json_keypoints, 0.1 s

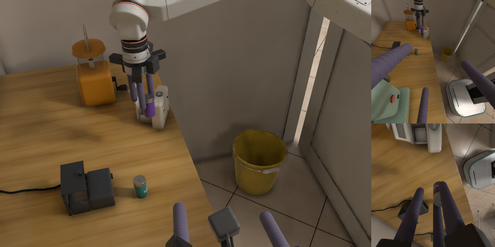R 638 -543 176, -2 4 -100, -94 -34 0, 39. L 620 3 339, -18 -88 -44, -95 5 30, 116. Camera 726 248 765, -19 -73 -65, -96 27 -2
{"right": {"points": [640.5, -547.9, 296.2, 665.8, -532.9, 176.2, 610.6, -552.6, 176.4]}, "left": {"points": [641.7, 108.1, 392.4, 555.1, 5.9, 359.7, 684.6, -0.3, 318.6]}}

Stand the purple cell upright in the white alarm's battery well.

{"right": {"points": [640.3, -605.1, 296.3, 658.3, -590.9, 176.4, 616.0, -606.0, 176.6]}, "left": {"points": [641.4, 108.4, 392.5, 554.8, 6.2, 359.7, 684.3, 0.0, 318.8]}}
